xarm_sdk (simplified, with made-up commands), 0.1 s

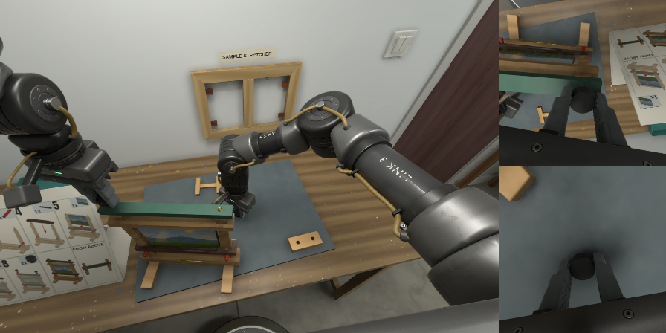R 509 -22 28, 0 0 -100, 64 77 0, 28. L 397 240 342, 1 0 -100, 31 95 0, 27. Base. Camera 128 -10 697, 66 -9 -75, -14 -99 0
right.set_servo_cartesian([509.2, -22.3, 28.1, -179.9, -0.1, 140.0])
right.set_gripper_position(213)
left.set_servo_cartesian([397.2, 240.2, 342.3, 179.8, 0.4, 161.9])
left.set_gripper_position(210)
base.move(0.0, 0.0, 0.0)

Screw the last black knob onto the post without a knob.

right.set_servo_cartesian([509.3, -22.3, 28.3, -179.9, -0.1, 140.0])
right.set_gripper_position(180)
left.set_servo_cartesian([397.0, 239.9, 342.2, 179.9, 0.3, 162.4])
left.set_gripper_position(183)
base.move(0.1, 0.0, 0.0)
